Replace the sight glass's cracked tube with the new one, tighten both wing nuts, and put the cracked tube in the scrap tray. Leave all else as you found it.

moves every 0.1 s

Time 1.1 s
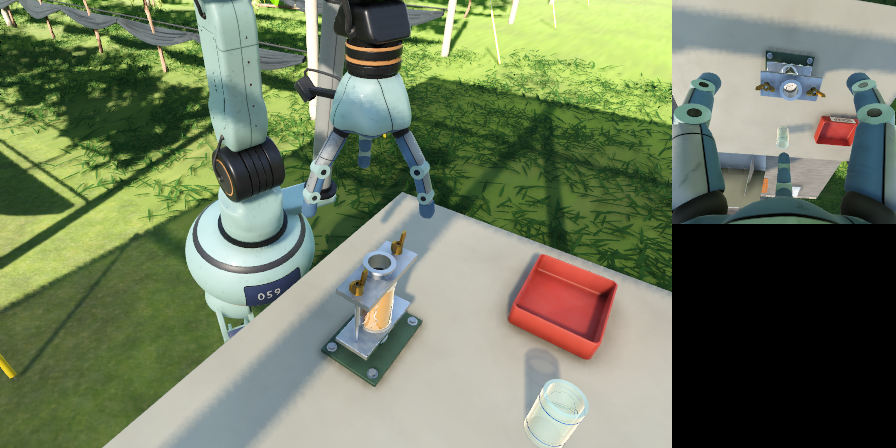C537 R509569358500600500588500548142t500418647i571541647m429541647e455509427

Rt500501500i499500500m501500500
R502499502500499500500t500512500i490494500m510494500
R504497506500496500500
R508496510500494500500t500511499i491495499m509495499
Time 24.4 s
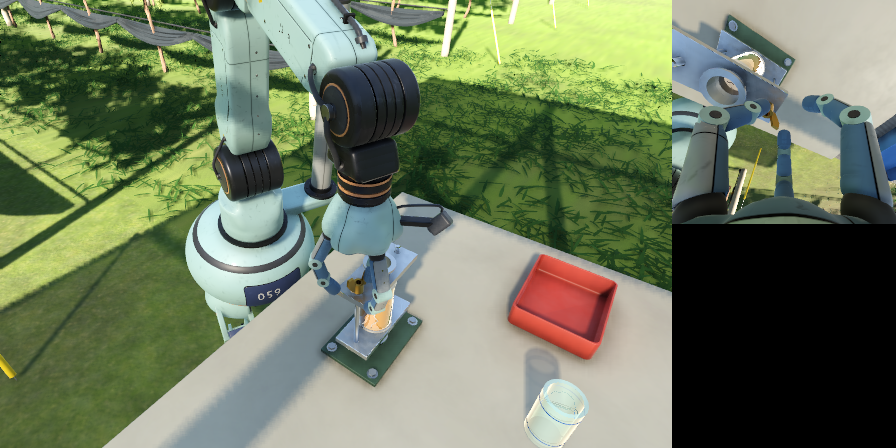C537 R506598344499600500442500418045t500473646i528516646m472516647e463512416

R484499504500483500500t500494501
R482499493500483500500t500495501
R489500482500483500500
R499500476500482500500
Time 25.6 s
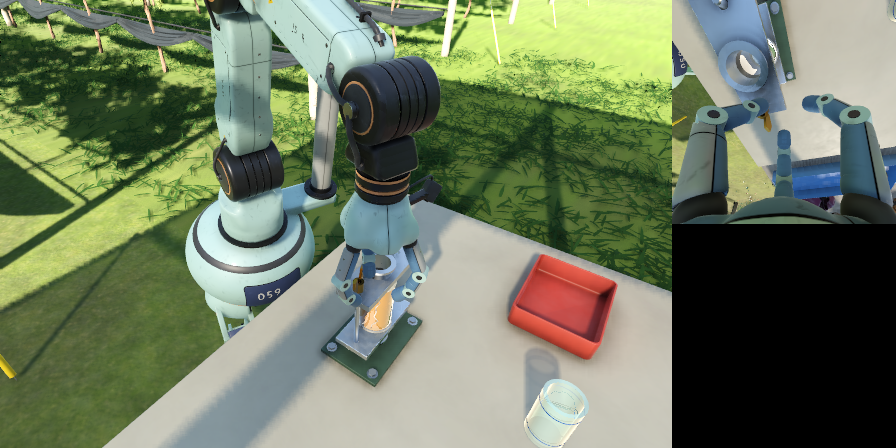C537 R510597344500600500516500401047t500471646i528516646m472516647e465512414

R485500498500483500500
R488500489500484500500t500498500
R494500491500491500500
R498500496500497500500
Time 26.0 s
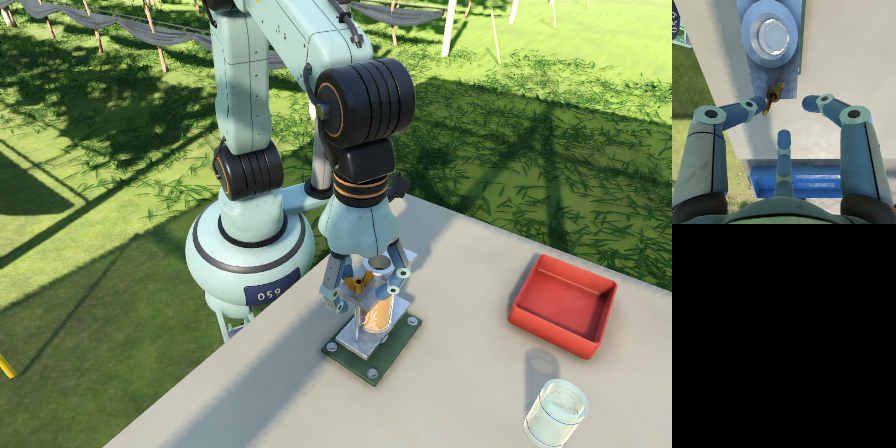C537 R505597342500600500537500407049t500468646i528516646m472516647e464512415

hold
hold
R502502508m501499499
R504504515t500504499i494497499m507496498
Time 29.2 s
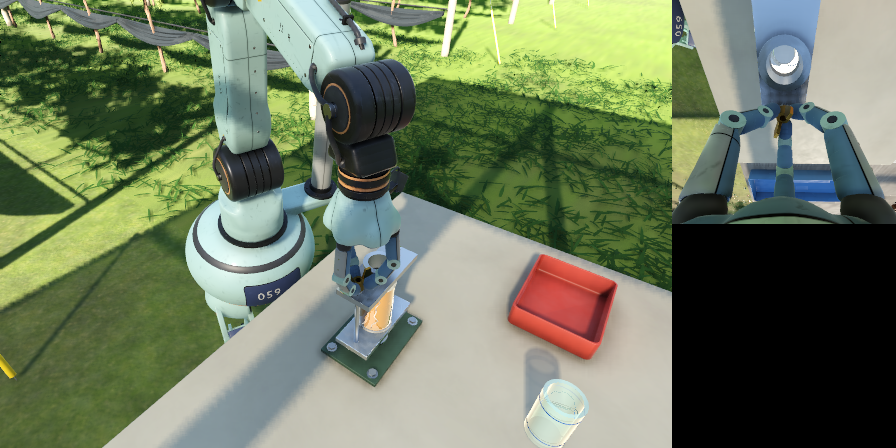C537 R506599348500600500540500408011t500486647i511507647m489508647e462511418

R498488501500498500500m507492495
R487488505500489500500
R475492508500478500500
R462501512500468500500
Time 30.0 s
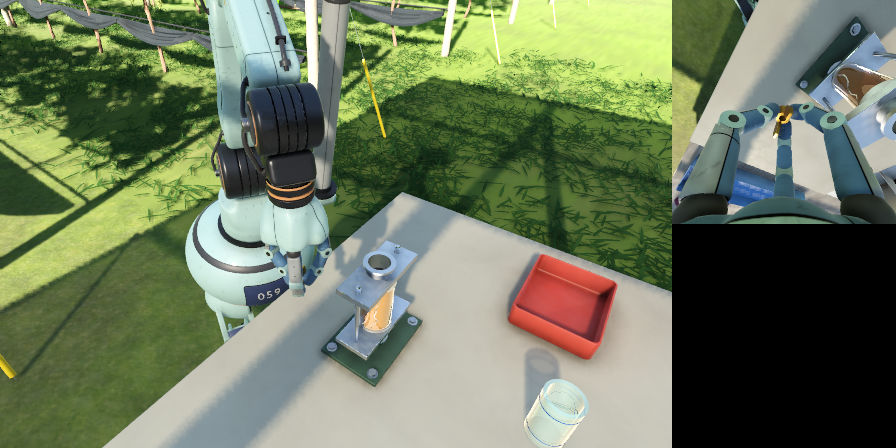C537 R484610356501600500589500454011t500486647i510507646m488507647e457509430

R490557503500491501500
R494556502500495500500
R497553501500497500500
R498543500
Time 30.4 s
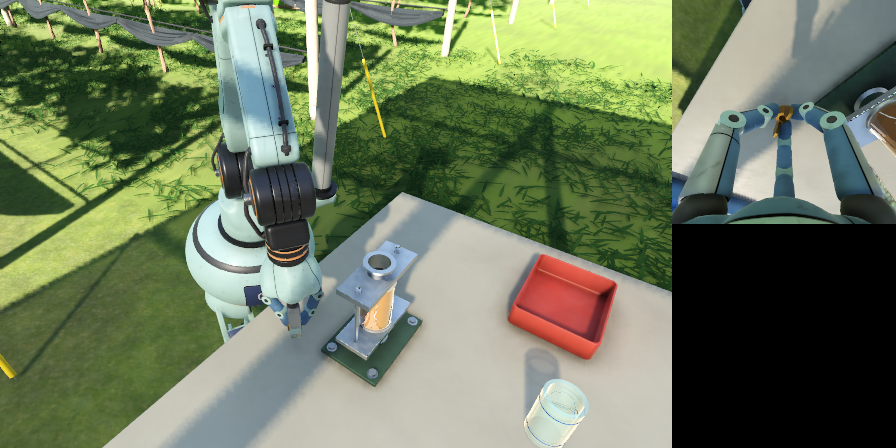C537 R481634356500600501592500461011t500486647i510507646m488507647e462511418

R499530500
R500520501
R500512500
R500506500
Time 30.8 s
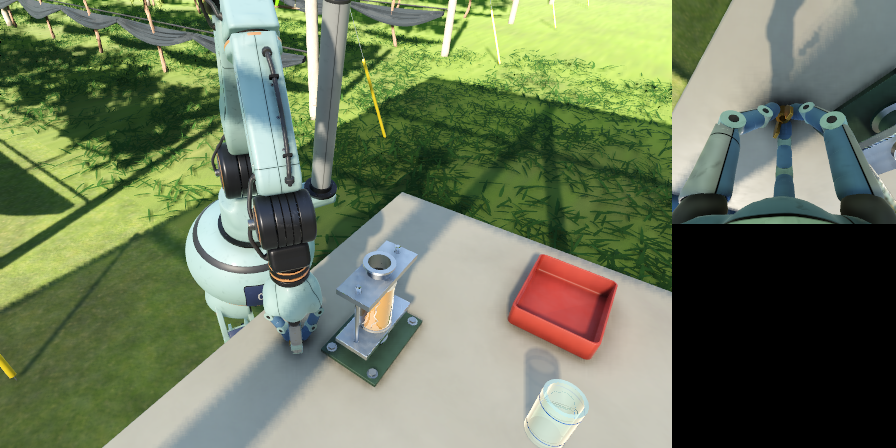C537 R481642356500600500592500461011t500486647i511507647m489507647e464513411

hold
hold
Rt500509496i494494496m507492495
R500500500t500503499i498498499m502497499
Rt500499500i501501500m499501500
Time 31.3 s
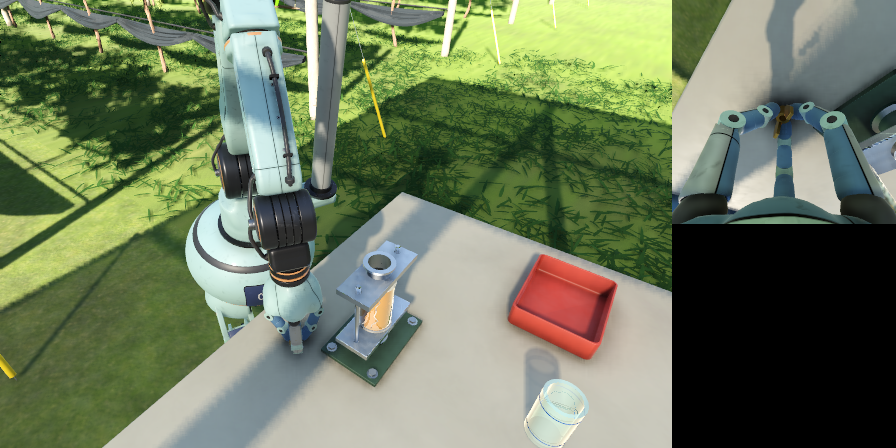C537 R481641357500600500592500461012t500486648i511507647m488508647e464513411

Rt500497500i503502500m497502500
Rt500495500i504502500m495502500
Rt500484499i515508500m485507500
Rt500475499i524513500m477512500
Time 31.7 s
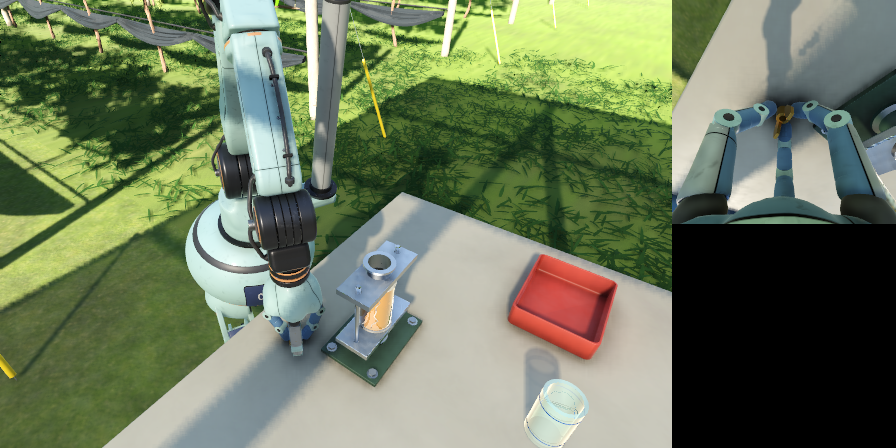C537 R481642357500600500592500460024t500479648i516510647m483510647e464513411

Rt500476499i524513500m477513500
Rt500484499
hold
hold
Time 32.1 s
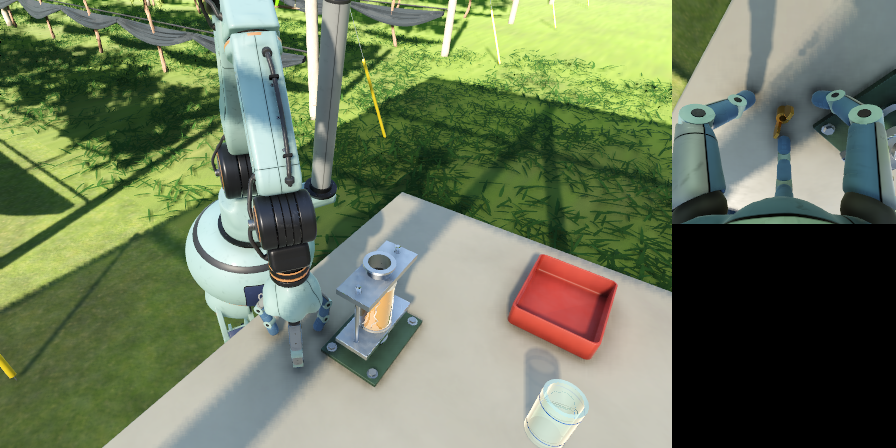C537 R481642357500600500592500460074t500455646i539523647m461523647e464513411

R500488500t500501500i498499499m502499499
R500475500t500505500i493496499m507496499
R501462501500499500500t500500501i500499500m501500500
R502452500t500501500i501500500m499500500
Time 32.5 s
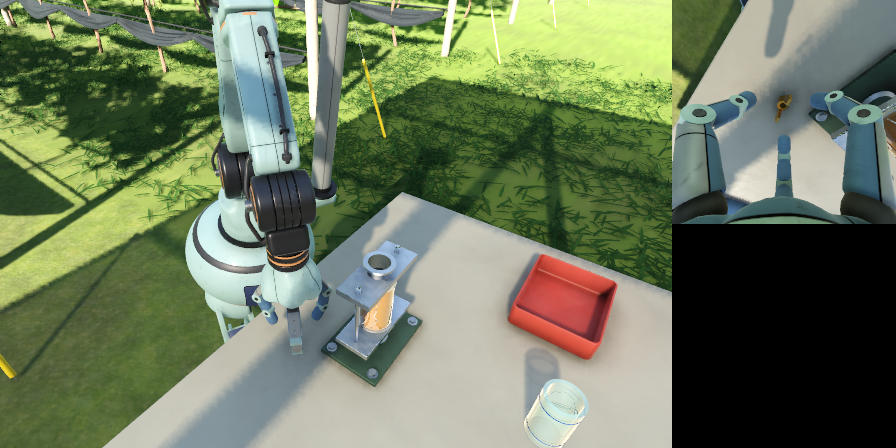C537 R481631357500600500592500461068t500457647i535521646m464521646e462511419

R504445500500497500500t500499500
R507444501500495500500i501501500
R513442502501491500500
R521445502501486501500
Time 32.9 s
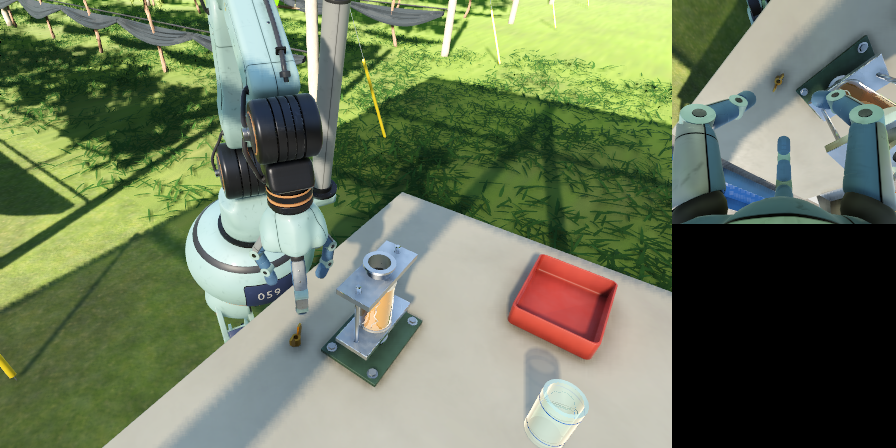C537 R485607357500600500595500468072t500456647i538522646m462522646e457509432

R534457502500477501500
R545472502500470500500
R552486503501466499500
R551498503501465499500
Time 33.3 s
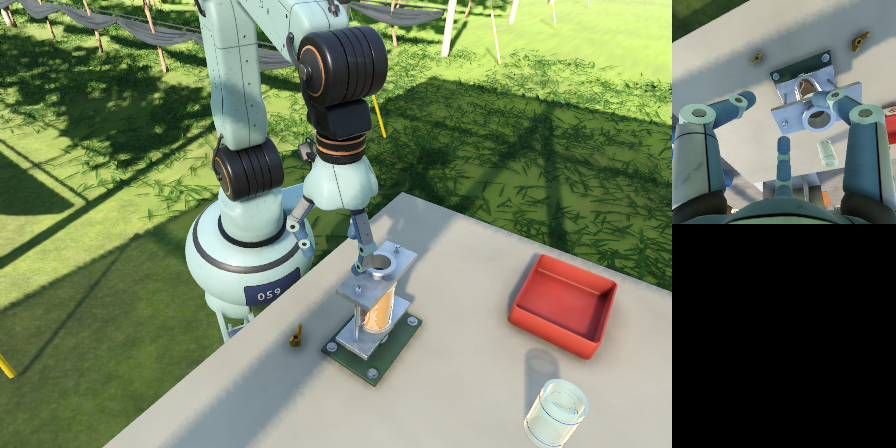C537 R503593358500600500600501510072t500456647i538522646m462522646e455509428

R539506502501473500500
R524508501500485500500
R511506501500493499500
R503502501
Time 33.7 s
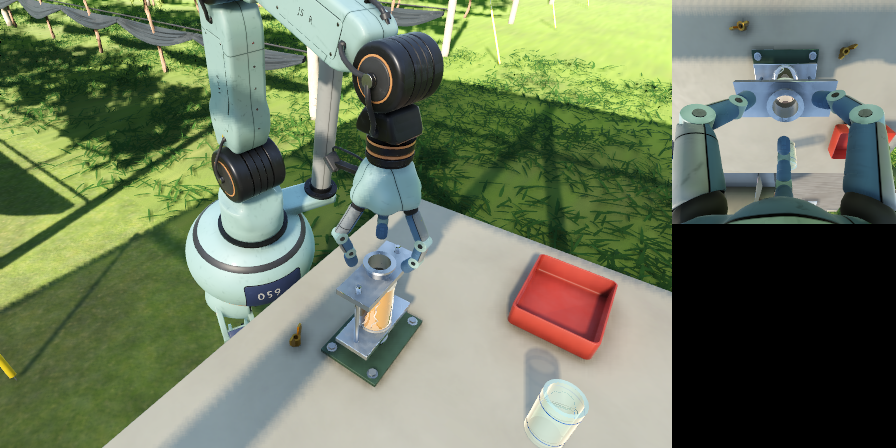C537 R515595359499600500593501537072t500456647i538522646m462522646e459510422

hold
hold
hold
R500507500t500505500i496498500m504498500
R500514501
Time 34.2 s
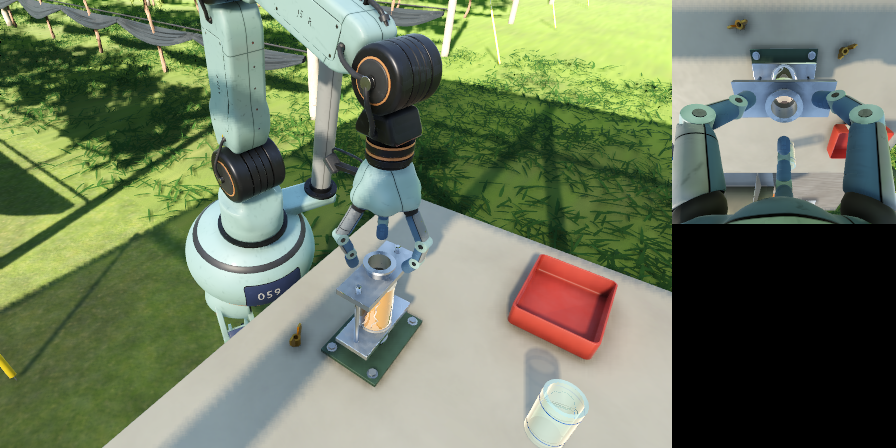C537 R515596359500600500593500537071t500457647i537522646m462522646e459510422

R501516501t500505500i496498500m504498500
R500513501t500505500i496498500m504498500
R500507501t500505500i496498500m504498500
Rt500505500i496498500m504498500
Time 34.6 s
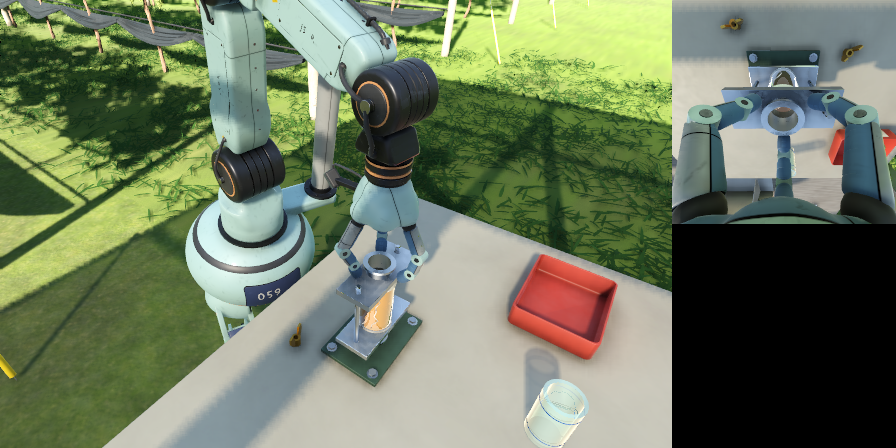C537 R515602359500600500593500537059t500464647i533519646m467519646e460511421

R500500500t500505500i496497500m504498500
Rt500505500i496497500m504498500
Rt500505500i496498500m504498500
Rt500502500i496498500m504498500
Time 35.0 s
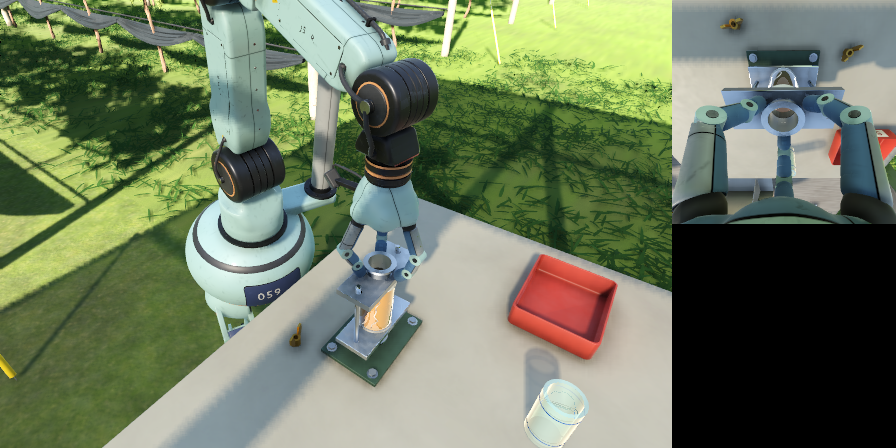C537 R515602359500600500593500537048t500469647i528516646m472517646e460511421

Rt500499500i496498500m504498500
Ri496498500m501499500
Rt500501500i500499500
Rt500510497i490494496m510494496
Rt500518494i481489491m520488491
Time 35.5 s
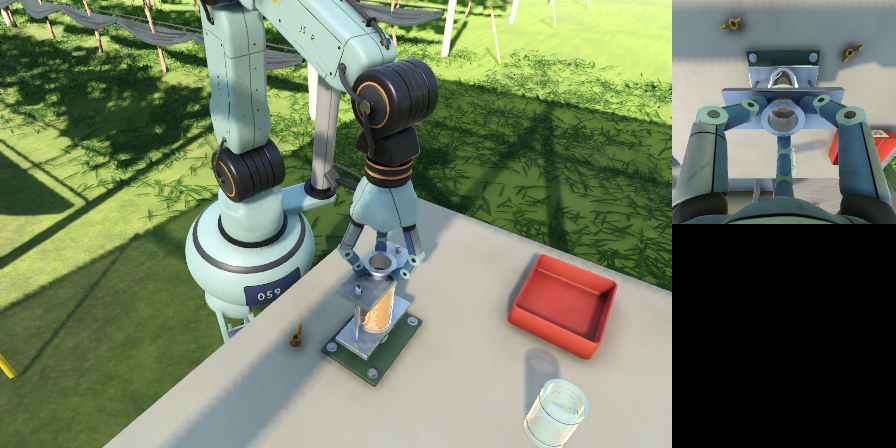C537 R515602359500600500593500537042t500471646i524514646m474515646e460511421

Rt500523490i473485485m527484485
Ri476486487m525485487
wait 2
R501497500
hold
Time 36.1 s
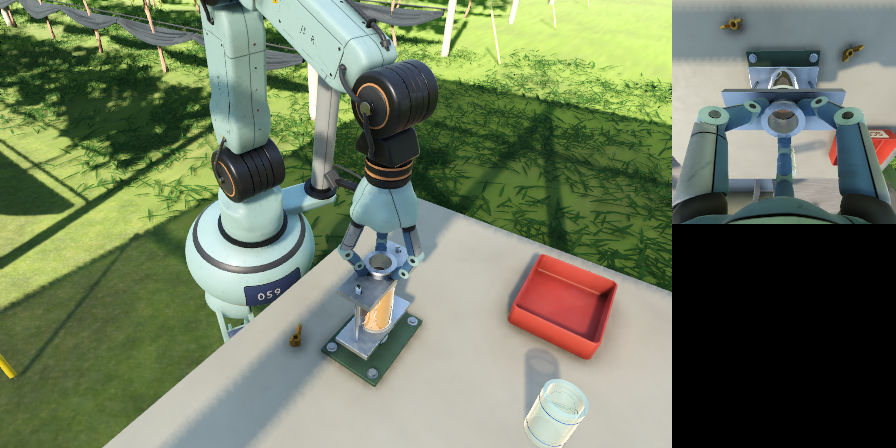C537 R515602359500600500593500537037t500472646i521513645m477514645e460511420

hold
hold
R501490500
R500482500
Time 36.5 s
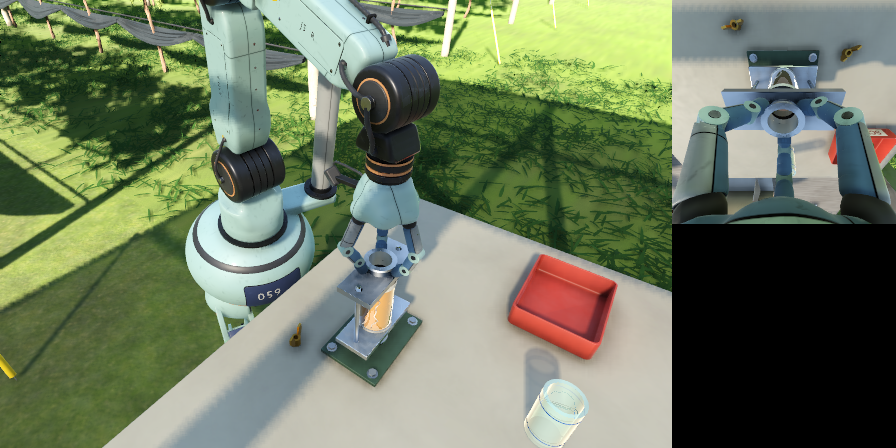C537 R515600359500600500593500537037t500472646i521513645m477514645e460511421

R499479499
R496480496
R484486485
R472492474
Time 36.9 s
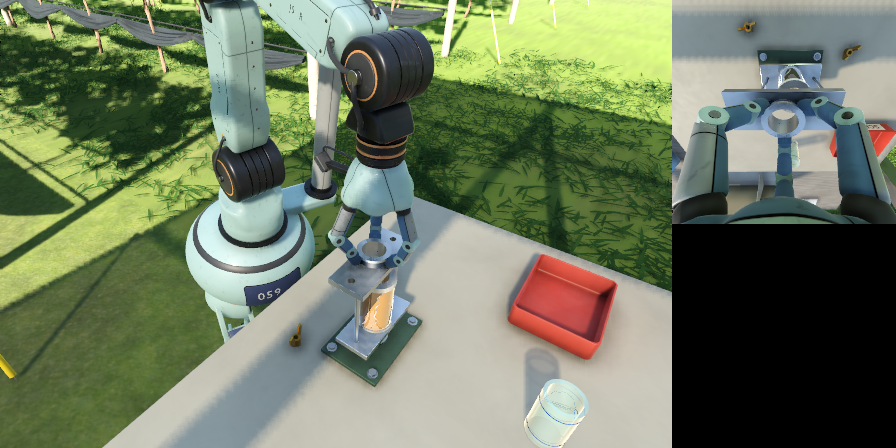C537 R510593355500600500593500537037t500473646i521513645m477514645e459510422

R463496466
R458497462
R456501461i478487488m523484487
R458509463
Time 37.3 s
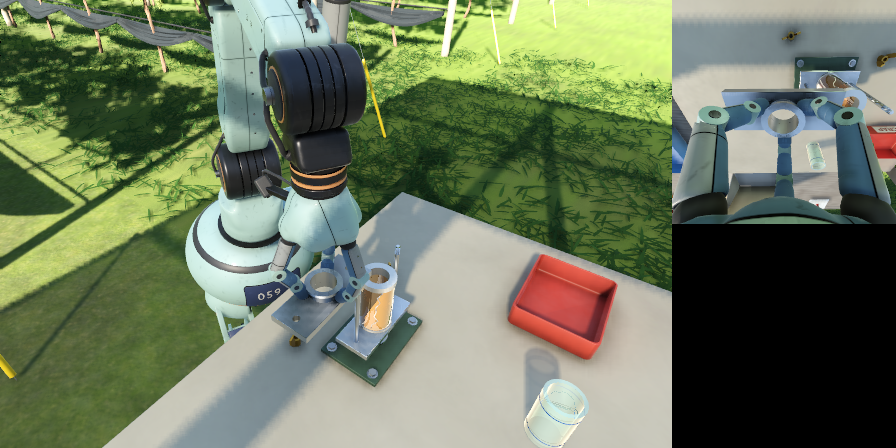C537 R492594338500600501593499537037t500473646i521513645m477514645e462511418

R466526469
R475541477
R486552487
R495558496
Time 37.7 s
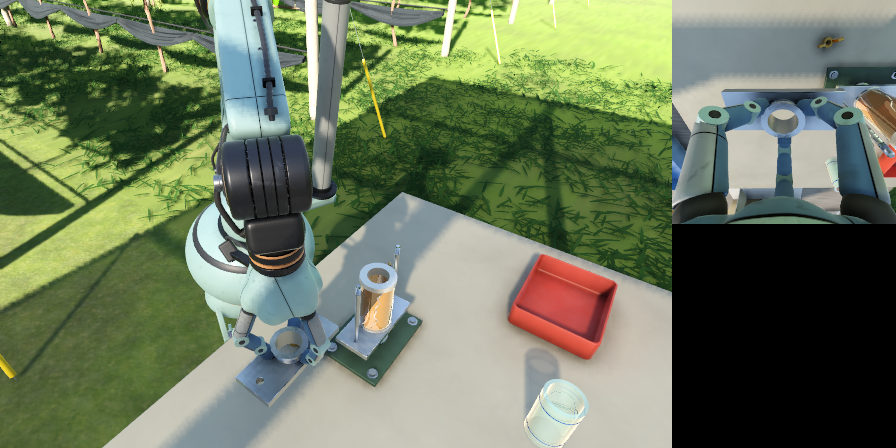C537 R482613330500600501593500537037t500473646i521513645m477514645e464514408

R500558500
R502555501
R502544501
R501530501
